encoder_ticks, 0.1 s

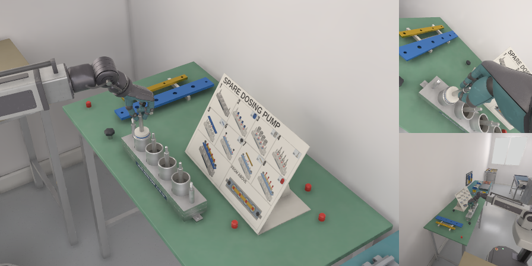R joints 10 93 51 11 -60 -23, 671 -71 171, -4 -3 -100, 99 16 -4, 8, tips 15 35 123, 22 58 122, 3 59 123, -9 32 78, -18 33 70. Torso joints 694. Base. Camera 159 -1388 1220, 38 68 -63, 87 -49 -1
2167,3110,51,2175,1361,1791,8,15,35,123,22,58,122,3,59,123,-9,32,78,-18,33,70,694,0,0,2048

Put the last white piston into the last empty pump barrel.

2171,3130,51,2183,1344,1791,9,15,34,123,22,60,122,4,60,123,-9,31,78,-18,33,71,695,0,0,2048
